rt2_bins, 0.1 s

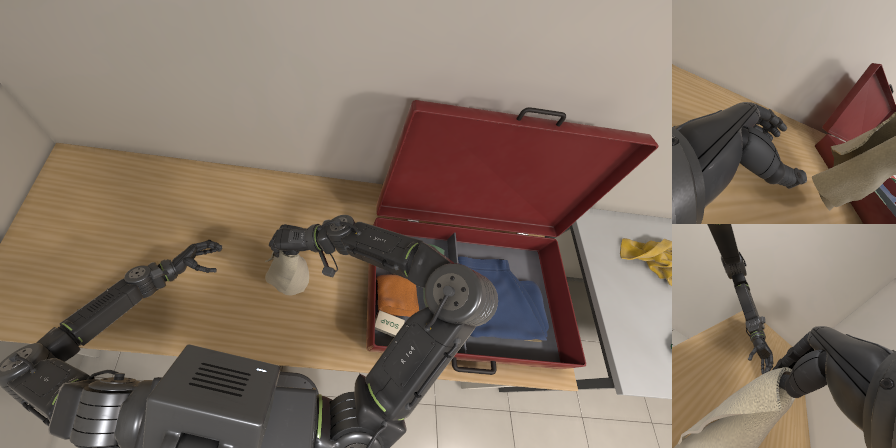R 439 -17 1130, 1 34 -94, 3 94 34, 0, tips 11 30 103, 17 37 104, 3 40 106, -11 39 103, -23 40 92. L 470 175 955, 0 -98 -17, -100 0 0, 59, tips 12 -3 104, 18 -75 105, 3 -75 105, -11 -76 102, -23 -78 91. Base. Camera 112 -88 1965, 45 -7 -89, 7 -99 12

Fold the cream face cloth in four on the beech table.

0 128 128 128 128 128 128 255 128 128 128 128 128 128 128 128 128 128 128 128 128 128 128 128 128 128 128 128 128 67 128 128 128 128 128 128 128 128 128 128 128 128 128 128 128 128 128 128
